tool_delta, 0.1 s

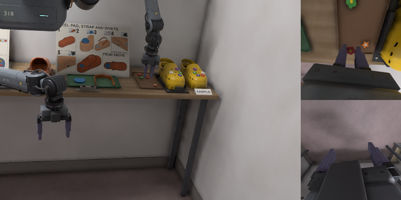R -288 673 1089, 0 100 0, -92 0 -38, 94. L 67 590 1682, -1 100 2, 99 1 12, 25. Base. Camera 657, 5 40 91, 99 -14 0

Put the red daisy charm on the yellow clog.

R500500500 L499507478501504518499 B500500500
